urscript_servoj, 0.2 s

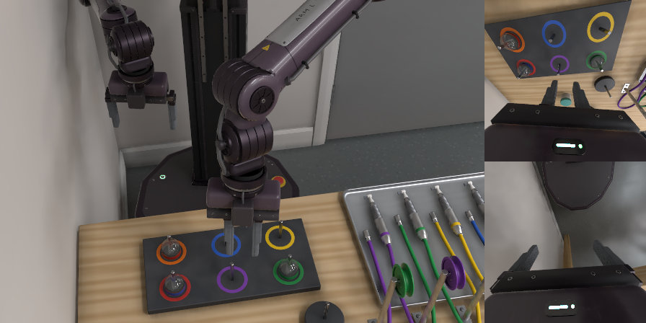R joints -24 10 -23 132 -3 -106 28, 284 -118 41, 0 0 -100, 0 100 0, 110. L joints 96 17 -114 68 -62 2 144, 638 108 110, 26 0 -97, 0 100 0, 30. Torso joints 769. Camera 1213 136 947, -67 -3 -74, -5 100 0
servoj([-0.4267, 0.1799, -0.4051, 2.3052, -0.0570, -1.8452, 0.4958]) # right
rq_move(0) # right
servoj([1.6732, 0.2941, -1.9939, 1.1862, -1.0780, 0.0263, 2.5054]) # left
rq_move(186) # left
set_torso([0.769])

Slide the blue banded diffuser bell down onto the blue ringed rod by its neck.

servoj([-0.4285, 0.1803, -0.4050, 2.3066, -0.0568, -1.8440, 0.4957]) # right
servoj([1.6521, 0.1414, -1.9871, 1.0432, -1.0974, 0.0569, 2.5278]) # left
